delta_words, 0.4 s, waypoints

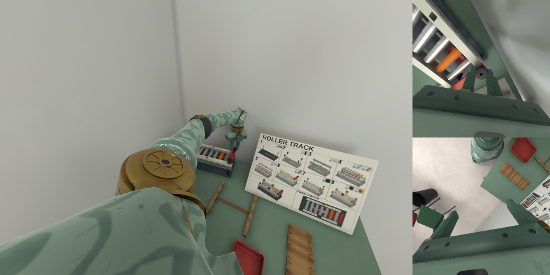R 350 86 -144, 0 100 0, -31 0 95, 110. L 166 483 658, 0 100 0, 97 0 26, 23. Base. Head 72 32. Camera 1404, 0 53 85, 100 0 0

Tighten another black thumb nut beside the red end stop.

R right 0 L right 1 up 1 away 1 ccw 1 open 15 B500500500 E500500
